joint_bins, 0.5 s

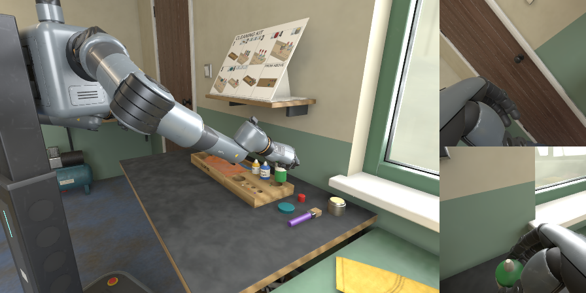R joints -34 65 0 101 0 -24 132, 466 -575 115, 62 26 -74, 38 -92 0, 35, tips 17 20 124, 26 71 125, 6 72 125, -13 42 57. L joints -20 56 -36 135 -43 -68 91, 432 262 164, 47 18 -86, -81 -30 -50, 25, tips 17 -26 123, 25 -67 124, 6 -67 124, -14 -67 121. Torso joints 729. Camera -308 -841 417, 79 54 -29, 56 -83 -1

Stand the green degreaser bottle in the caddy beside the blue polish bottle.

115 122 137 137 123 128 127 53 128 128 128 128 128 128 128 128 128 128 128 128 128 128 129 130 129 127 127 66 128 128 128 128 128 128 128 128 128 128 128 128 126
